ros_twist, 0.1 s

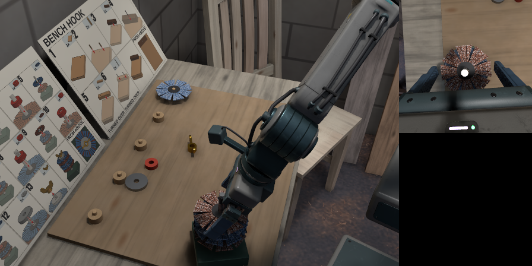R 384 490 137, 41 14 -90, 33 -94 0, 110. Base. Camera 118 955 767, 43 -63 -65, -82 -57 1

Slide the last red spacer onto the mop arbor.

twist: {linear: {x: -0.018, y: -0.009, z: 0.057}, angular: {x: 0.00, y: 0.00, z: 0.00}}
gripper: {position: 0.110}
cmd_vel: {linear: {x: 0.000, y: 0.000}, angular: {z: 0.00}}
